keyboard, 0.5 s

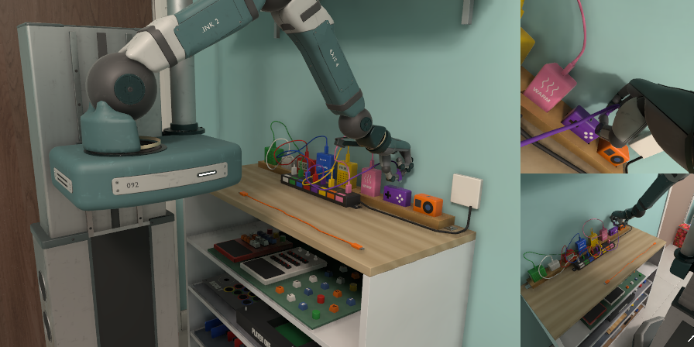R 365 287 1113, 32 94 12, 79 -34 52, 2, tips 20 34 107, 18 57 108, 6 45 63. Base. Camera 376, 0 24 97, 100 -1 0

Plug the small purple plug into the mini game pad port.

> d1 f8 w1 i2 e1 x2 thumb -1 -1 1 index -1 3 2
